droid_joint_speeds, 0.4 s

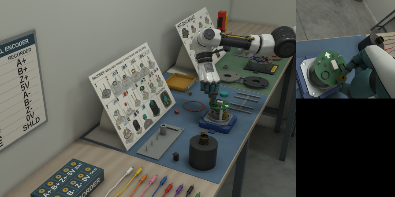R joints 49 28 47 56 -103 -90, 531 -383 114, -1 2 -100, 18 98 1, 3, tips 15 34 123, 16 61 125, 6 45 63, -10 43 56, -22 42 51. Torso joints 453. Base. Camera 1256 756 797, -33 -82 -46, -93 37 0

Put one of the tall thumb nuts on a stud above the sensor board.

[-0.04, 0.00, 0.05, 0.01, 0.01, 0.01, 1.00, -0.001, 0.002, 0.000, 0.001, -0.007, -0.003, 0.000, 0.000, 0.000, 0.000, 0.000, 0.000, 0.000, 0.000, 0.000, 0.000, 0.000, 0.000, 0.000]
